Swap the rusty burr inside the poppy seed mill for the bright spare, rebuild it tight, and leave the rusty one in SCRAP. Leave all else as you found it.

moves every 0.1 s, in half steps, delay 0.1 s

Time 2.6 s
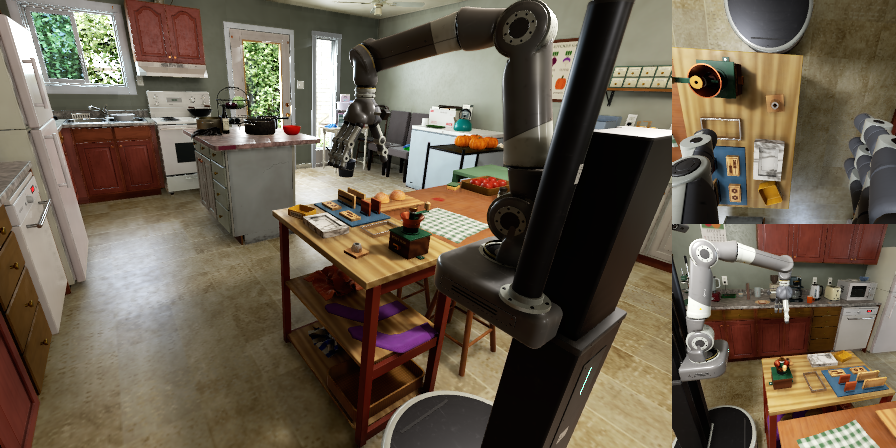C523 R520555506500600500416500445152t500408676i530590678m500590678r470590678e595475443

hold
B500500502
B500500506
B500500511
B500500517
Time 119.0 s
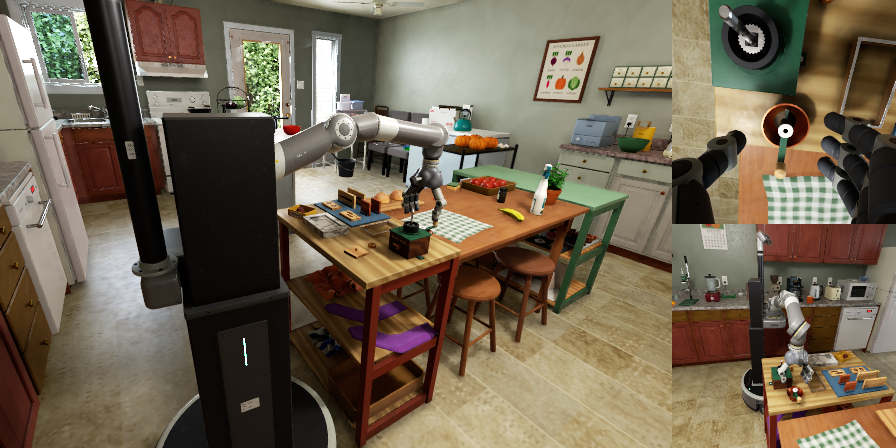C523 R587616551499600500442499582089t500443676i530555678m500555678r470555678e501542504

R505524509502504500500
hold
hold
hold
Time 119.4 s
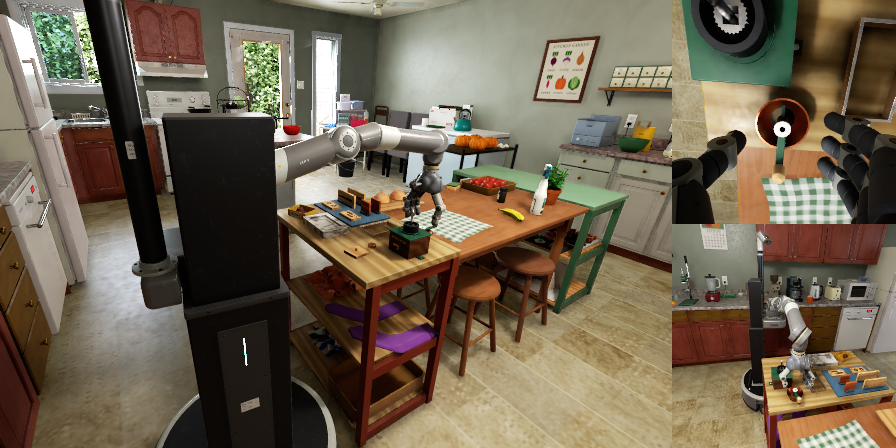C523 R588619552499600501444499583089t500443676i530555678m500555678r470555678e503545504

R500510500t500498500i500502500m500501500r500502500
R500522500502502500500t500493500i500507500m500507500r500507500
R500538500500504500500i500507500
R500548500500506498500m500505500
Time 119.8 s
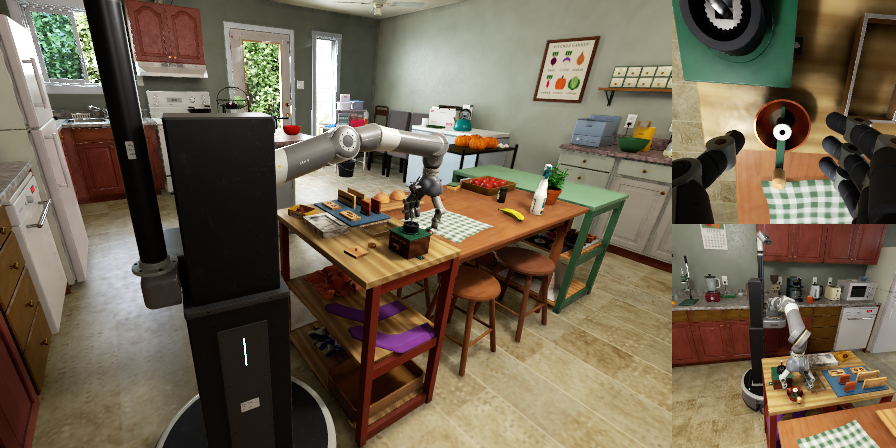C523 R588624552499600501445498584099t500438676i530560678m500560678r470560678e503546504

R500548500
R500534502500502500500
R500526500
R500520500
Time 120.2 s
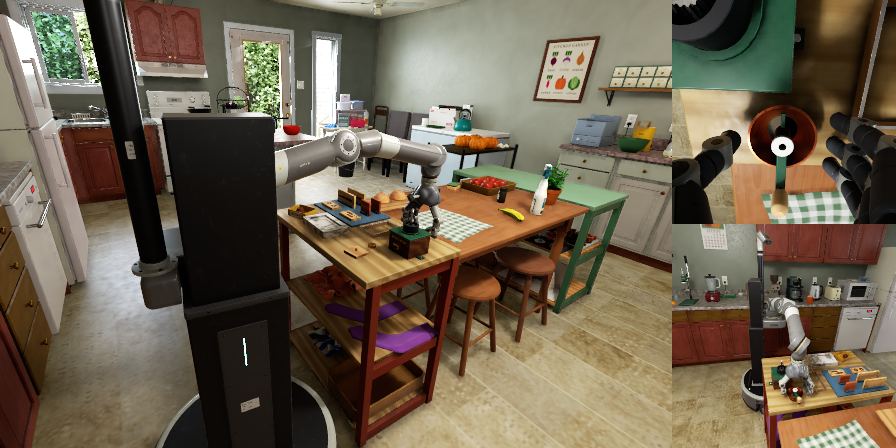C523 R588632552499600501447499585102t500436676i530562678m500562678r470561678e503549505

R500510500
hold
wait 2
Rt500511500i500492500m500492500r500492500
Rt500515500i500488500m500488500r500488500
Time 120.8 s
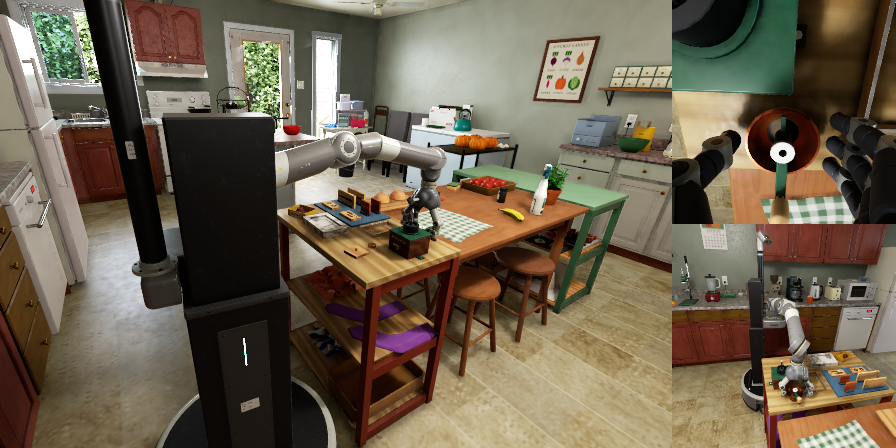C523 R588634552499600501447499585102t500436676i530561678m500561678r470561678e503549505

Rt500513500i500488500m500488500r500488500
Rt500495500i500488500m500488500r500488500
Ri500501500m500499500r500501500
Rt500502500i500499500m500498500r500499500
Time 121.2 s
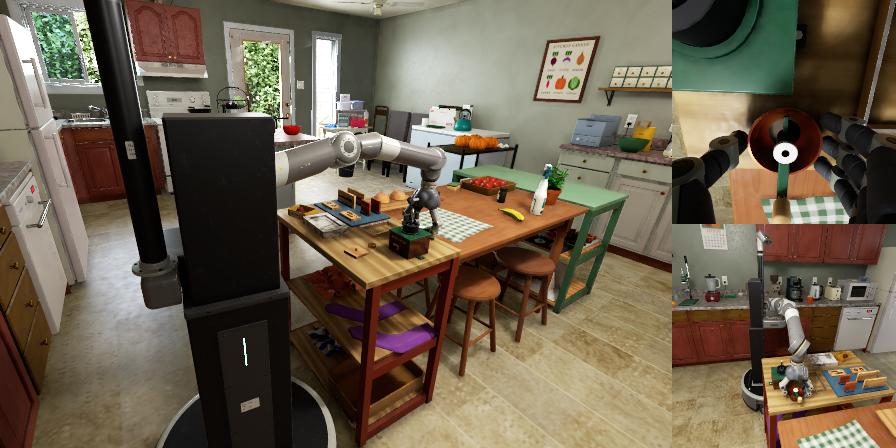C523 R588634552499600501447499585085t500443676i530547678m500551678r470547678e503549505

Rt500516499i500497499m500498499r500497499
Rt500523498i500489499m500489499r500489499
R500494500t500518498m500487499
R500486500t500518498i500489499m500478498r500488499
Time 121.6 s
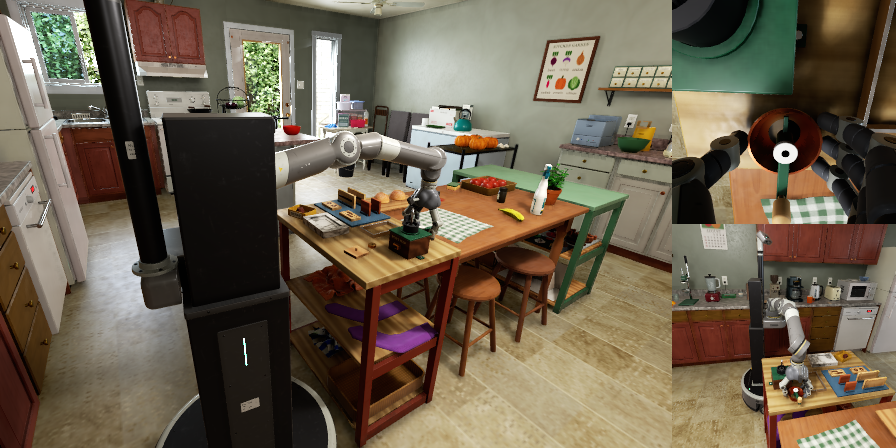C523 R588634552499600501447499585082t500448676i530544678m500554678r470545678e503549505

R500474498t500519498m500477498
R498458498m500478498
R495440497t500520497i500492499
R495424493
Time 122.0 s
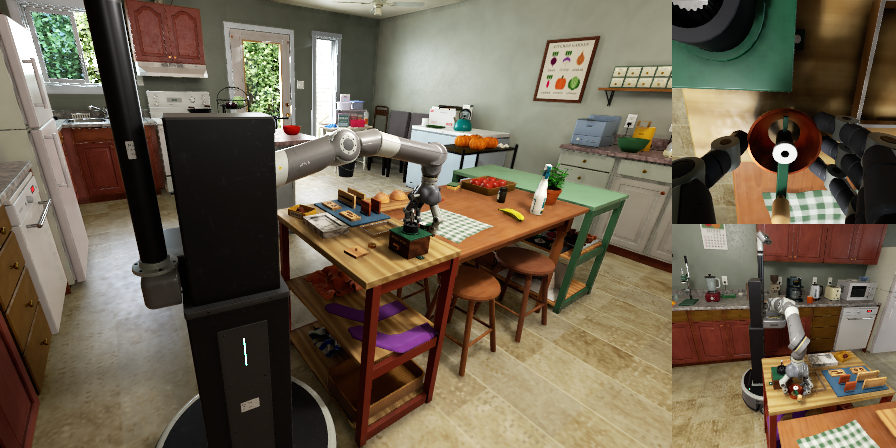C523 R588627552499600501447499585082t500447676i530542678m500552678r470542678e502545505

R490412483500498500500
R482406474
R475404467
R470408460500498500500e458416488
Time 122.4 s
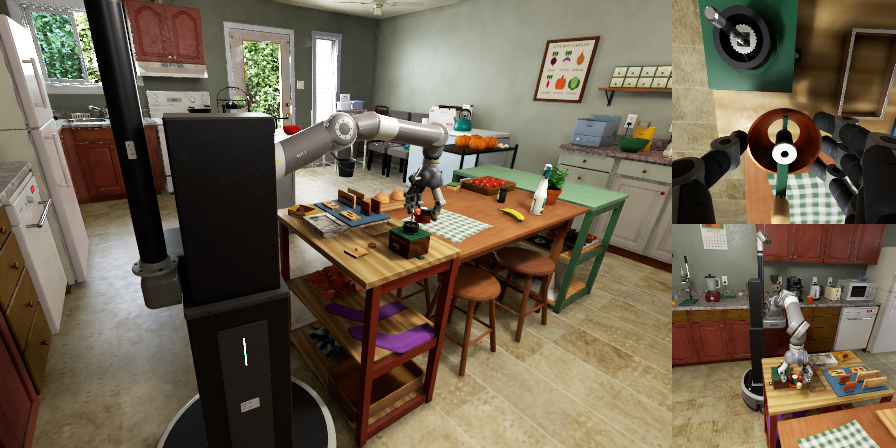C523 R585607548500600501446499584082t500447676i530542678m500552678r470542678e497529502

R465420448
R457430439
R457446437498498502500
R459466439
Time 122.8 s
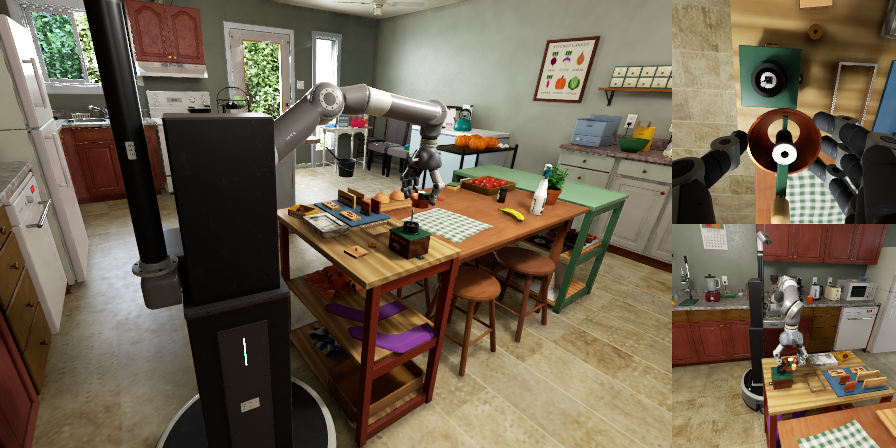C523 R577591536500600502445498584082t500447676i530542678m500552678r470542678e485510497

R465486450
R473502463
R483514476
R492518489
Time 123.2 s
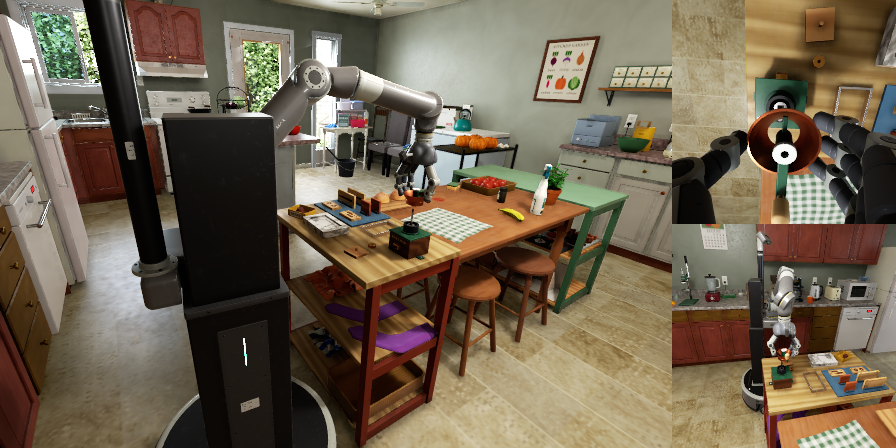C523 R570589526499600502445498583082t500447676i530542678m500552678r470542678e479502492

R497512496
R500504498
hold
hold
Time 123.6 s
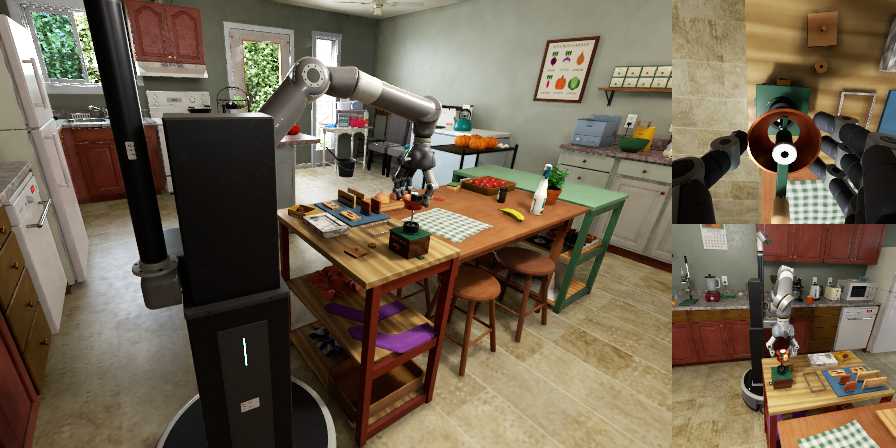C523 R570591525499600501445498583082t500447676i530542678m500552678r470542678e479502493

hold
R500508500
R500516498
R500522498
R500522498
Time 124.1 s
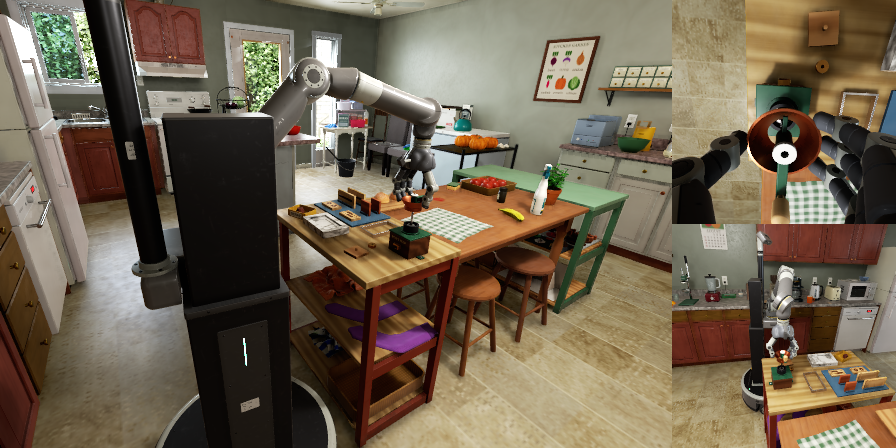C523 R570593525499600501445499583082t500447676i530542678m500552678r470542678e480502493

R500522498
R500520500
R498526500
R498532498
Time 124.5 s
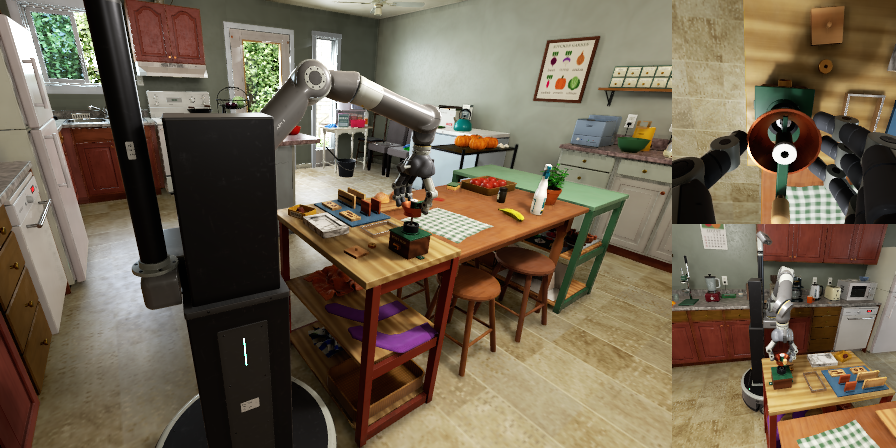C523 R570598525499600501445498583082t500447676i530542678m500552678r470542678e481503494

R498530498
R498522498
R500516498
R500516498
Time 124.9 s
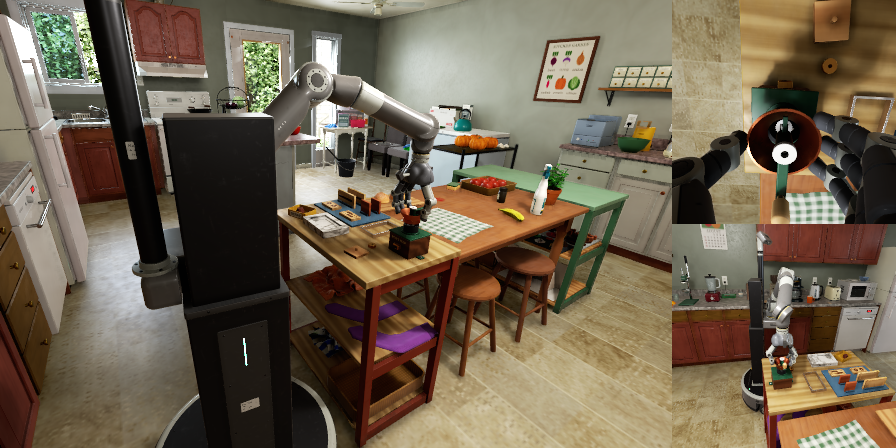C523 R570605525499600501445498583082t500447676i530542678m500552678r470542678e482505494

R498514500
R498512500
hold
hold
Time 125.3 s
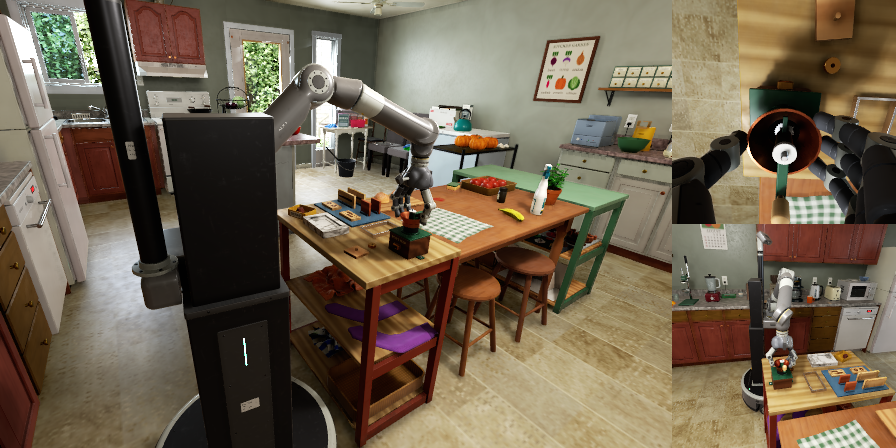C523 R570607525499600501445498583082t500447676i530542678m500552678r470542678e482505495

R500502500
hold
Rt500518498i500494499m500481498r500494499
Rt500511501i500503501m500489501r500502501
Rt500493505i500532503m500506504r500531503
Rt500473504i500556496m500527503r500556496
Rt500462499i500570481m500534499r500570481
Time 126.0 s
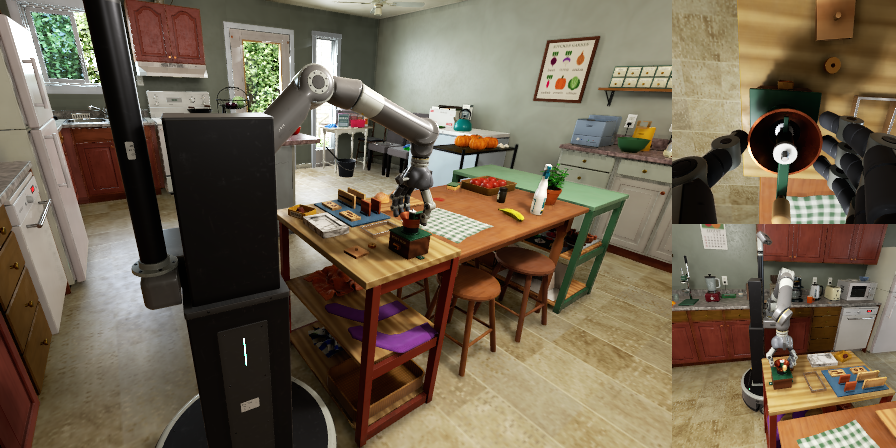C523 R570608525499600501445498583098t500439680i530571681m500561682r470571681e482506495

Ri500545483m500525497r500545483
Ri500524487m500516496r500523487
Rt500492497i500512491r500512491
Ri500509492r500510492
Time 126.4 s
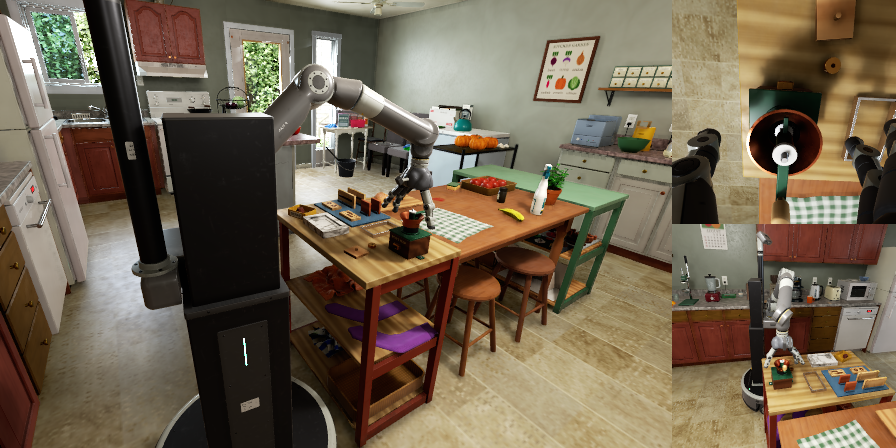C523 R570608525499600501445498583152t500410677i530618662m500589678r470617663e482506495

Rt500501499m500496500
R500498500t500511499m500488500
R500494500m500488500
R498490500t500510499i500501500m500490499
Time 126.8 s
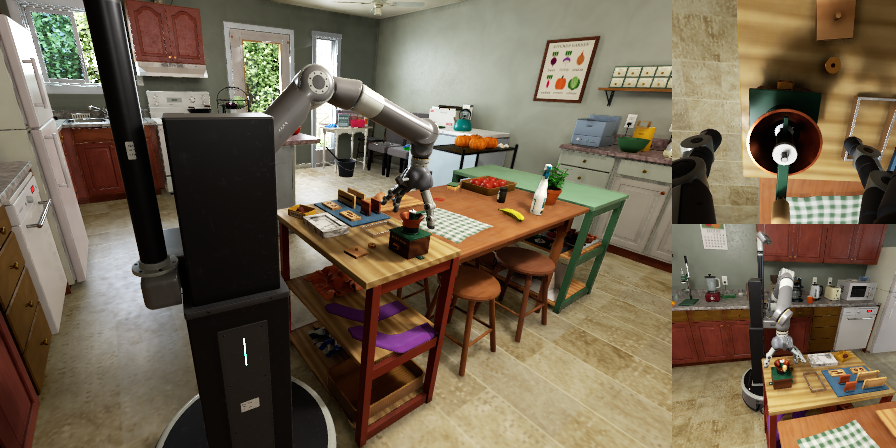C523 R570607525499600501445498583138t500418676i530624657m500579679r470624657e482505495

R494486501t500508500m500490500
R488482502t500507500m500489500
R484478502t500507500m500488500
R478478503t500507500m500489500
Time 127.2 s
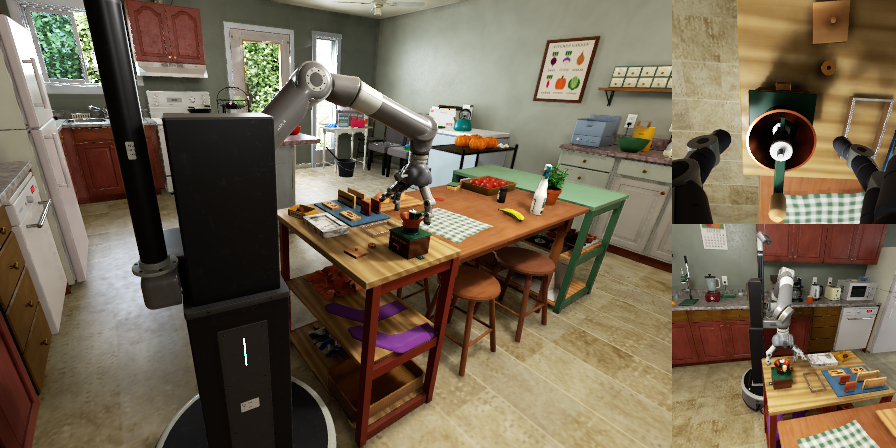C523 R568603525499600501445498583117t500426676i530625657m500567678r470624657e480503494

R470480504t500507500m500489500
R464482505500498500500t500508500m500488500
R461486507t500508500m500488500
R461490507t500509500m500488500
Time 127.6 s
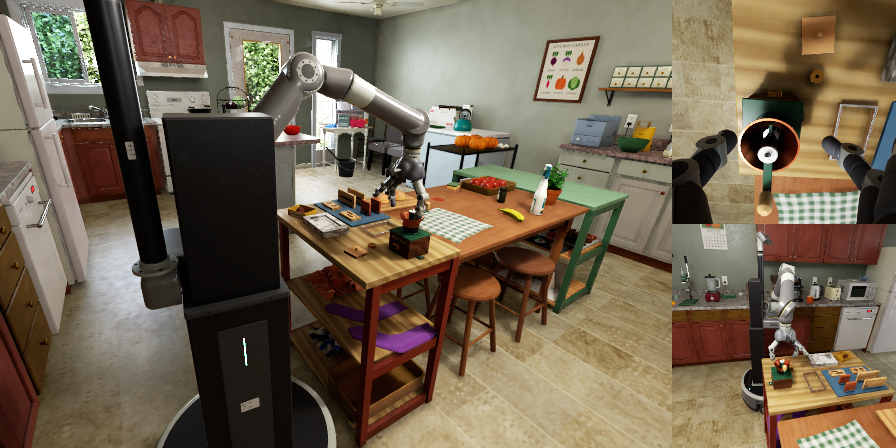C523 R560600526499600501444499583095t500434676i530625657m500552678r470624657e474498492

R459496508t500509500m500495500
R458502506t500509500m500495500
R458506506t500510500m500496500
R461512507498500500500t500509500
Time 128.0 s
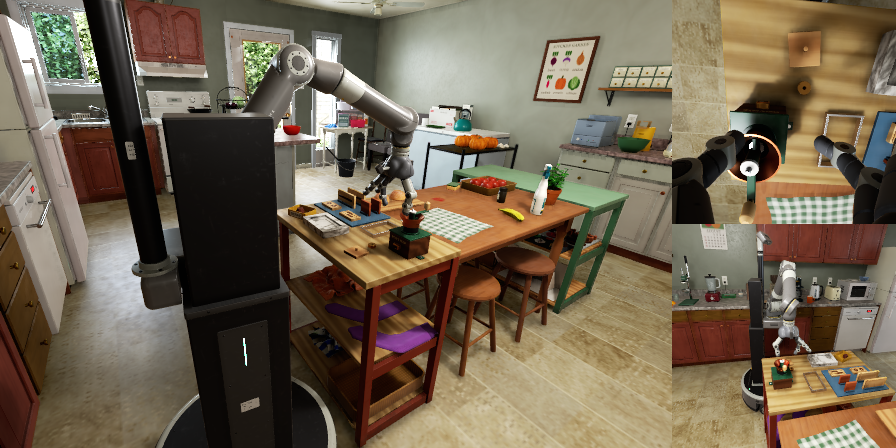C523 R551600528499600501444499583078t500444676i530625657m500545678r470624657e467493491

R463518507t500510500
R465524507t500502499i500499501m500494499r500499501
R468528504t500507499i500497503m500485497r500495504
R472532504500498500500t500501500i500499500m500499500r500501500
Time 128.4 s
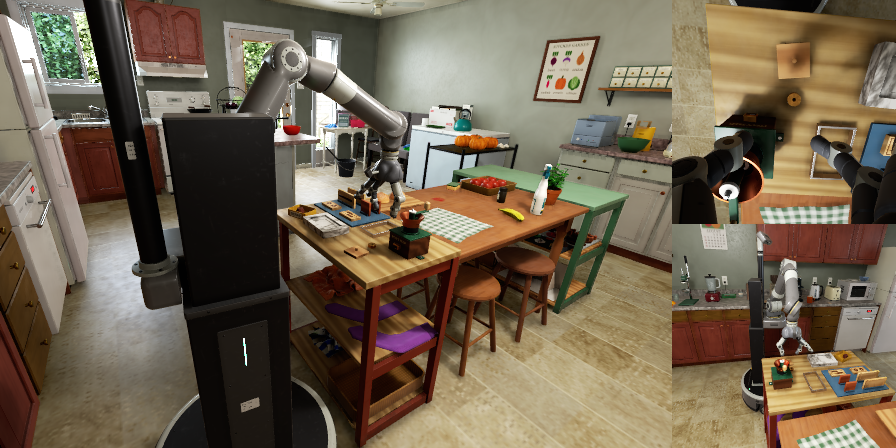C523 R543605529499600500444499583063t500451676i530624658m500538677r470623658e464492492

R476534503t500504500i500501499m500505501e492502513
R480536503i500502498
R484540502t500502500r500501499
R488540502
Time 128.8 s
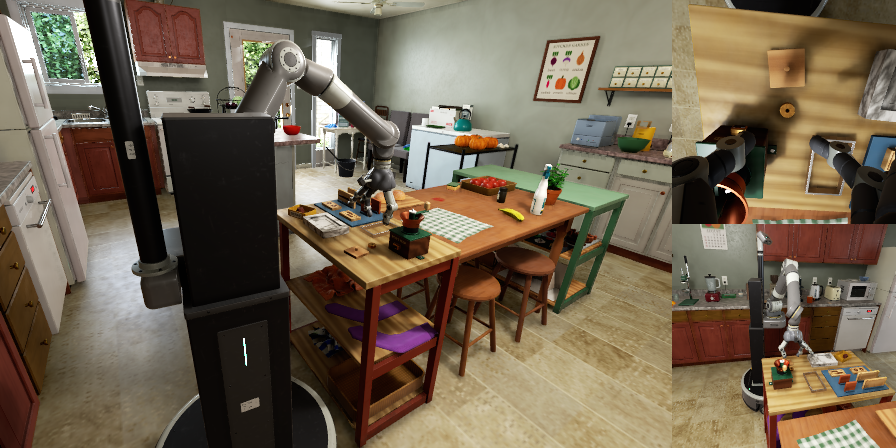C523 R539613530500600500443499582064t500454676i530625657m500542678r470625657e463493494

R490540501
R492538503500500498500
R494536501
R496532501
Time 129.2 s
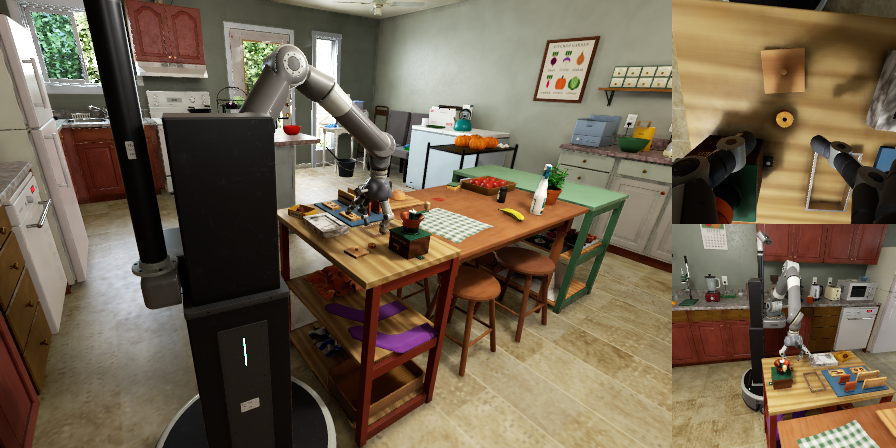C523 R537622530500600500443500582065t500455676i530624657m500542678r470624657e464495497

R498528500
R500520500
R500514500
R500510498
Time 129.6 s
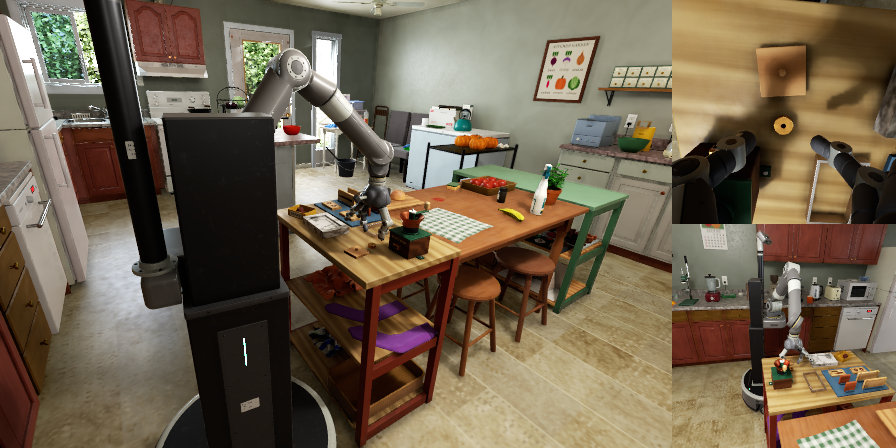C523 R537627530500600500443500582065t500455676i530624657m500542678r470624657e466497498

R500508498
R498504500
R498502500
hold
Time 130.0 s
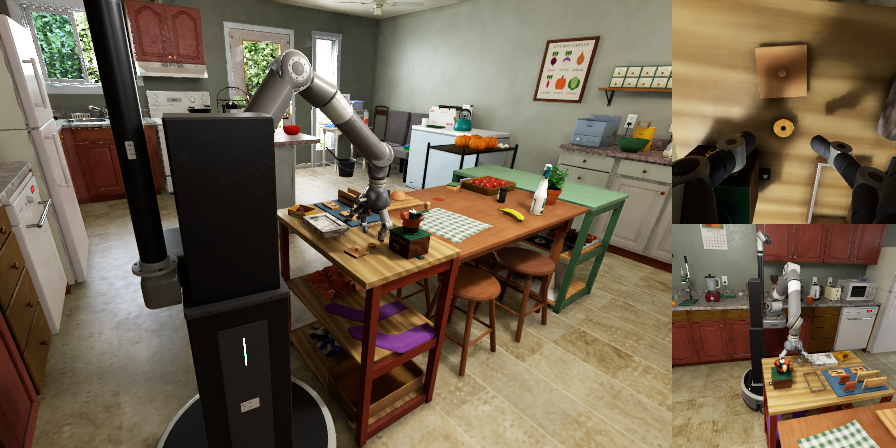C523 R537628530500600500443500582065t500455676i530624657m500542678r470624657e466497499

hold
R502512500t500508500m500495500
R502524500t500510500
R502536500t500505500m500495500
R500540500t500505500m500495500
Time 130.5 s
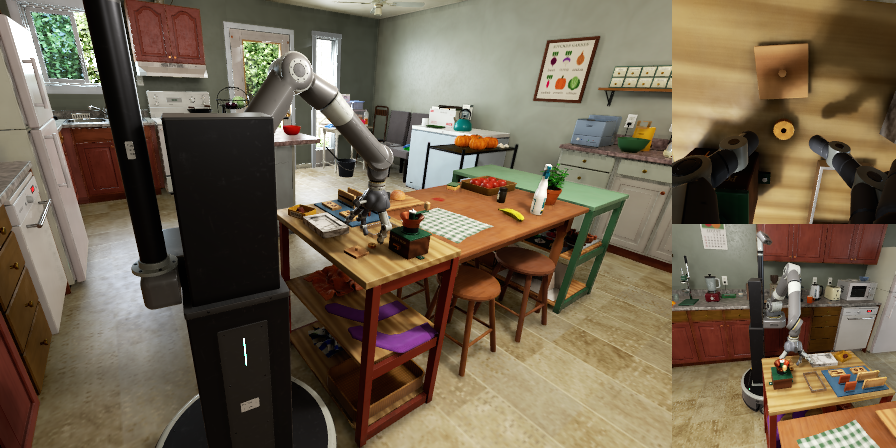C523 R537632530500600500443500582055t500461676i530625657m500539678r470624657e468499500

R500534498m500495500
R500522500t500506499i500499501m500493498r500499501
R498512500t500502500i500501500m500497500r500501500
Rt500506499i500498502m500491498r500498502
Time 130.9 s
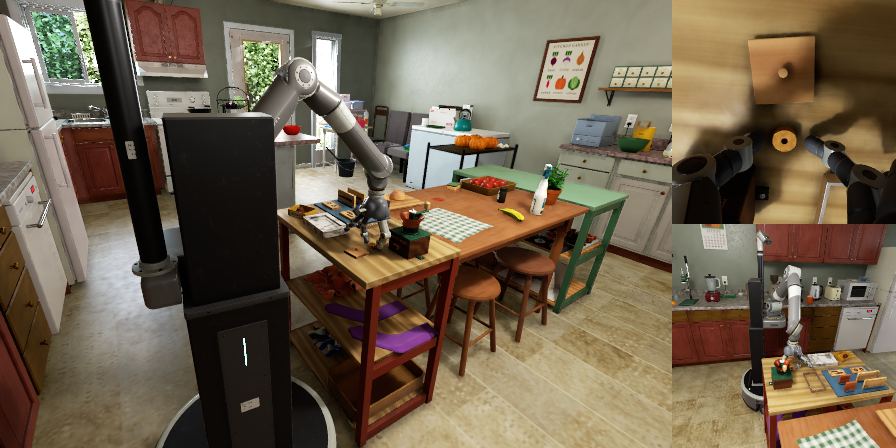C523 R537638530500600500443500582044t500465676i530624657m500532677r470624657e471502502

Rt500499500i500500499m500501501r500501500
Rt500499500
Rt500503500i500502498m500498501
Rt500511500m500489500
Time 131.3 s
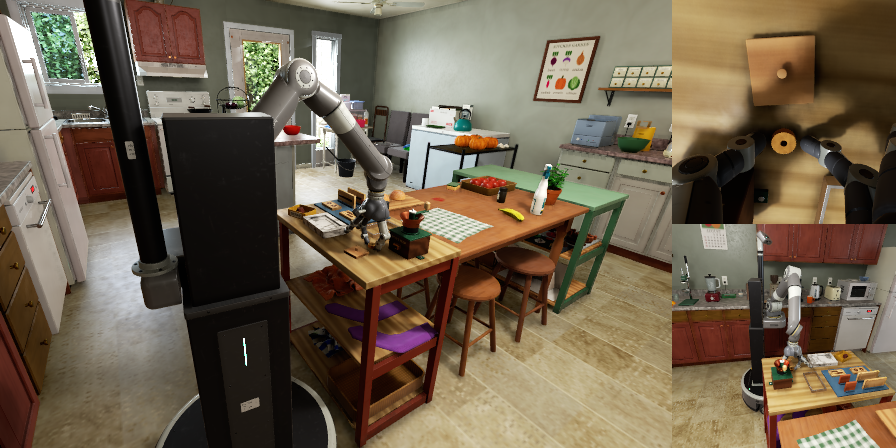C523 R537639530500600500443500582042t500466675i530620661m500531678r470625657e471502502

hold
Rt500502500m500497499
Rt500505499i500501499m500491497r500498502
Rt500510496i500497502m500483493r500494505
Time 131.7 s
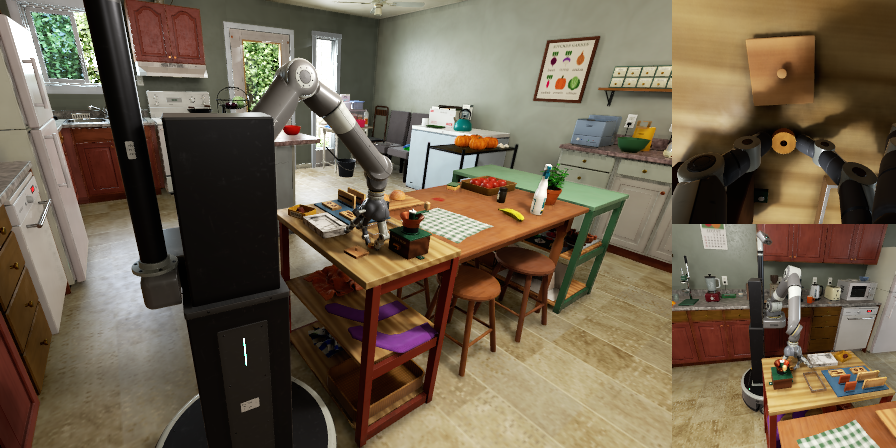C523 R537639530500600500443500582028t500473676i530621660m500524678r470624658e471502502

R500498500t500513495i500493505m500479492r500491507
R500488500i500493505m500481493r500491507
R502476500500498500500t500514496i500496503m500480493r500492506
R502456500500496500500t500513496i500499501r500492505
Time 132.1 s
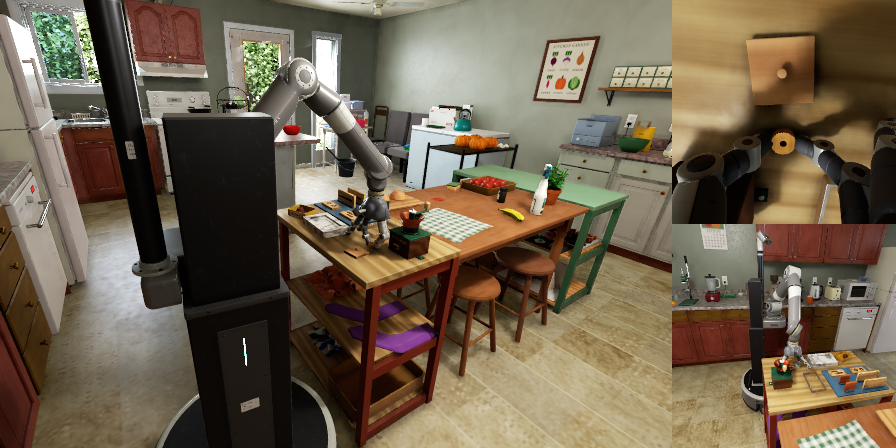C523 R537637530500600500443500582024t500475675i530609670m500522677r470615665e470501501

R504438499500496500500r500492505
R512418498500494500500i500501499r500492505
R520406495498490500500r500492505
R531404494498488500500
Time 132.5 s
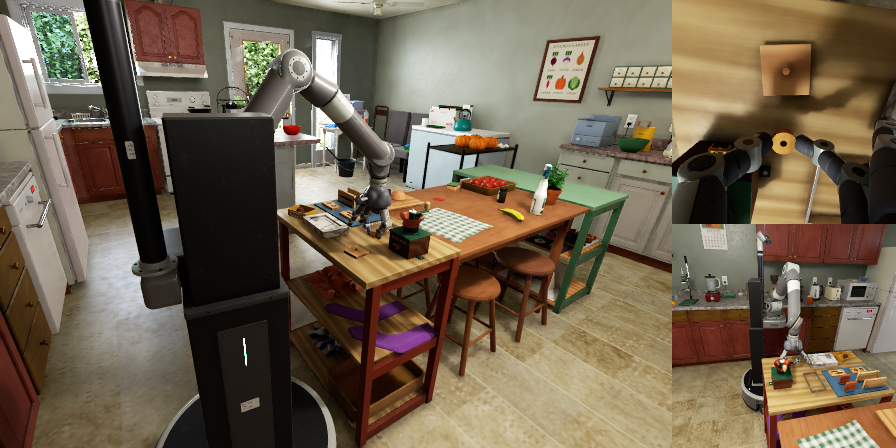C523 R539622530501600500439500579024t500475675i530608670m500522677r470605672e465494495

R540408495500488502500i500497502r500496502
R552414493500488502500i500495503
R563422489498486500500
R573432490498486500500i500498501r500498501
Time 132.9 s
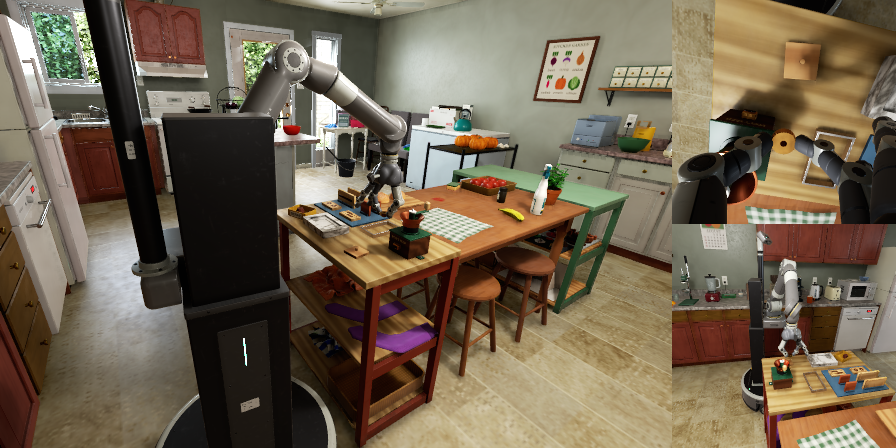C523 R549602528500600500432500573024t500475675i530605672m500522677r470600674e467493490

R579446489500490500500i500498501r500497501
R577468488500492500500
R569490489500494500500
R546510494500496500500i500498501r500498501
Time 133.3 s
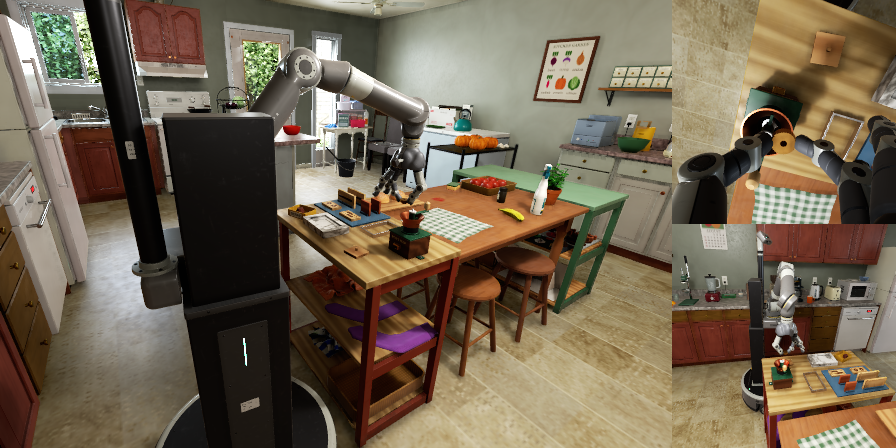C523 R565592526500600500426500567024t500475675i530603673m500522677r470597676e478500491

R520518497
R504512499
Ri500498501
hold
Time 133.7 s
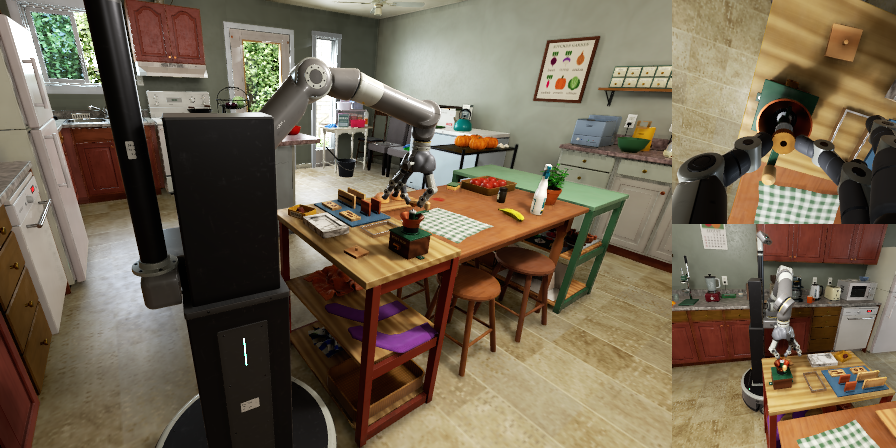C523 R570594525500600500425500566024t500475675i530601674m500522677r470595676e480502491

hold
R500504500
R500510500
R500512500
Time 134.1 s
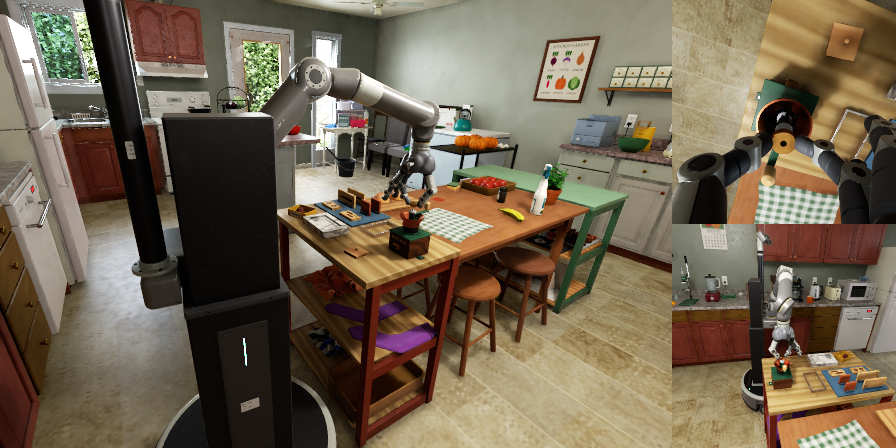C523 R570596525500600500425500566024t500475675i530600675m500522677r470595676e481502491

R500510500
R500508498
R500506498
hold
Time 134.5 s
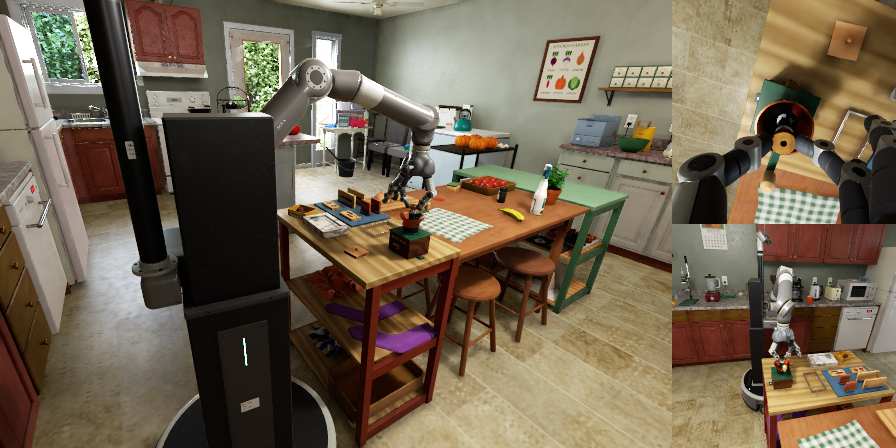C523 R570598525500600500425500566024t500475675i530600675m500522678r470595676e481502492

hold
hold
R500500500500510500500e493502509
R498500500500528500500
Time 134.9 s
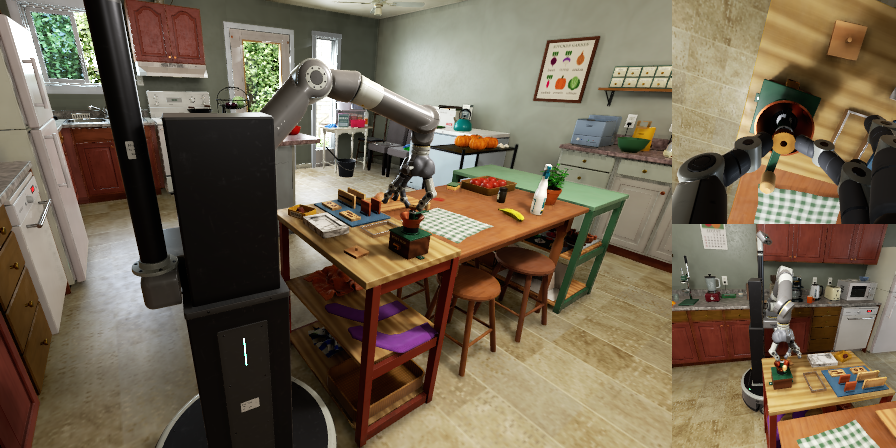C523 R570598525500600500427500569024t500475675i530600675m500522677r470595676e481503492

R498500500500560500500
R500500500500592500500
R500500500500604498500
R498500500500606498500
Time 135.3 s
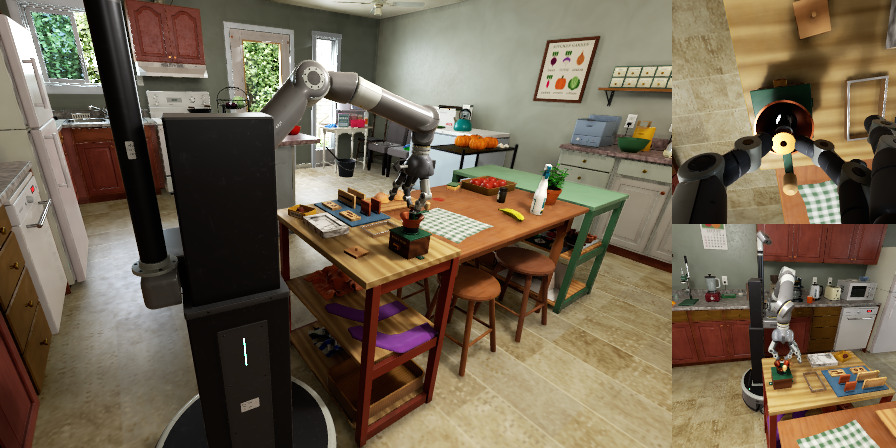C523 R570598525500600500481500598024t500475675i530600675m500522677r470595676e479504497

R498500500500606500500
R500500500500606500500
R500500500500606500500e489520536
R500500500500606500500
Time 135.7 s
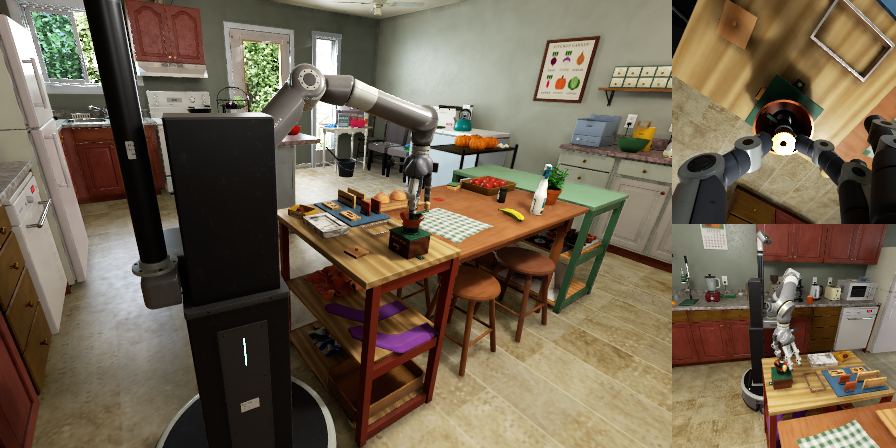C523 R570598525500600500559500581024t500475675i530600675m500522678r470595676e476507504

R500500500500606500500
R500500500500606500500
R500500502500606500500
R500500502500606500500e491530536
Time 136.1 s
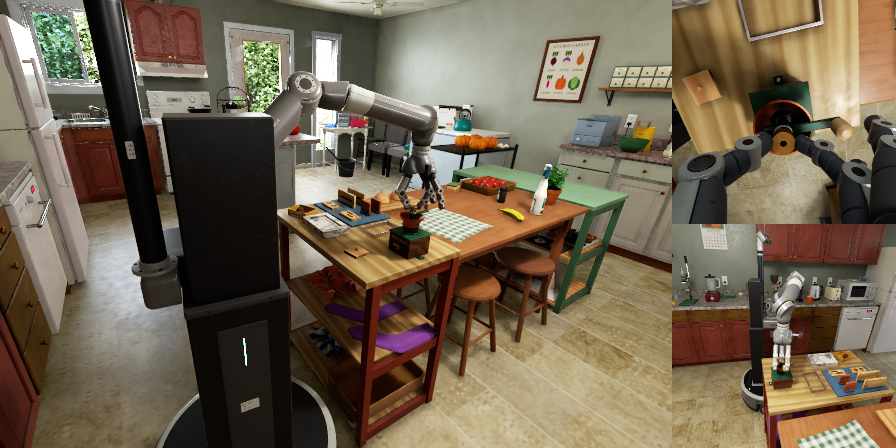C523 R570598525500600500599500512024t500475675i530600675m500522677r470595676e474512511

R500500500500606500500
R500500502500606500500
R500500500500606500500
R500500500500606500500e494540533
